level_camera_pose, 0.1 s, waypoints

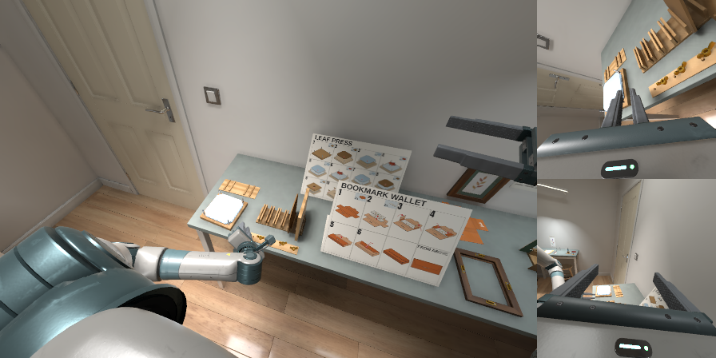R 375 258 394, -78 10 62, 62 0 78, 128. L -96 739 487, -16 52 84, 64 70 -31, 18. Base. Camera 833, 0 70 72, 100 0 0
R594565348422510562562500578128 L476685372484552584564570469018 B500500500

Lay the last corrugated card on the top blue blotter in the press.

R594565349422510562562499578128 L492683368500562578583544466018
